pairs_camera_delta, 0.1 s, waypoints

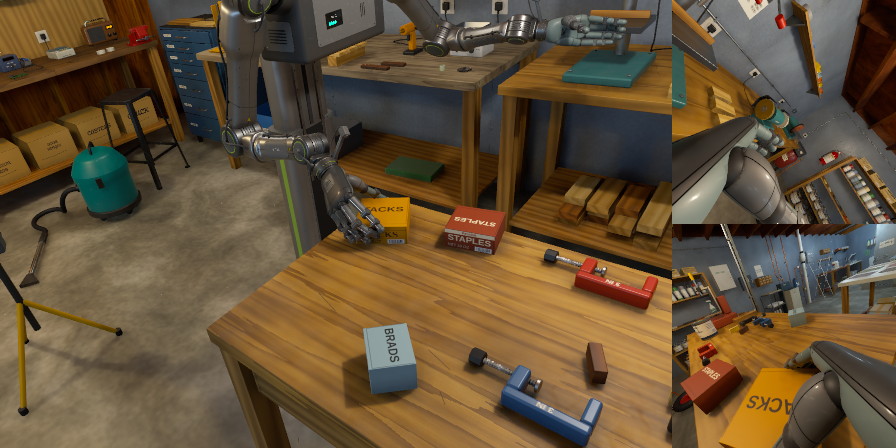R 104 -23 1144, 83 54 17, -18 54 -82, 114, tips 17 -20 143, 26 125 148, 5 123 150, -15 133 140, -33 136 112. L 769 -566 1380, 37 45 -81, -93 23 -29, 114, tips 18 13 147, 25 -124 148, 5 -124 149, -15 -125 145, -33 -123 122. Camera 655, -13 -83 -54

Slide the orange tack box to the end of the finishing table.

R: position x=-2 y=-5 z=+10 rotation rx=+0.7 ry=-0.2 rz=-0.3 grip=-3 thumb thumb_x=+1 thumb_y=+11 thumb_z=+3 index index_x=-2 index_y=-13 index_z=+4 middle middle_x=+0 middle_y=-5 middle_z=+1 ring ring_x=+0 ring_y=+0 ring_z=+0 | L: position x=-1 y=+0 z=-1 rotation rx=+0.0 ry=+0.0 rz=-0.1
